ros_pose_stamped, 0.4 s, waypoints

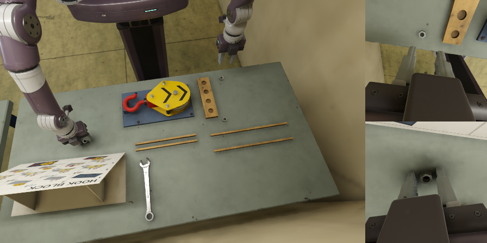R 487 -287 14, -1 0 -100, 26 -97 0, 35. L 280 346 150, 1 0 -100, -2 -100 0, 35. Base. Camera 812 81 816, -39 6 -92, 16 99 0
right_pose: {position: {x: 0.4870, y: -0.2867, z: 0.0136}, orientation: {x: -0.991, y: -0.131, z: 0.003, w: 0.001}}
right_gripper: {position: 0.0348}
left_pose: {position: {x: 0.2801, y: 0.3461, z: 0.1501}, orientation: {x: 1.000, y: -0.008, z: 0.005, w: 0.001}}
left_gripper: {position: 0.0350}
base: {forward: 0.0000, left: 0.0000, turn_left: 0.000}

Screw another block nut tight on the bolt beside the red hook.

right_pose: {position: {x: 0.4875, y: -0.2865, z: 0.0137}, orientation: {x: -0.991, y: -0.131, z: 0.003, w: 0.001}}
right_gripper: {position: 0.0000}
left_pose: {position: {x: 0.2802, y: 0.3462, z: 0.1501}, orientation: {x: 1.000, y: -0.008, z: 0.005, w: 0.001}}
base: {forward: 0.0000, left: -0.0001, turn_left: 0.000}
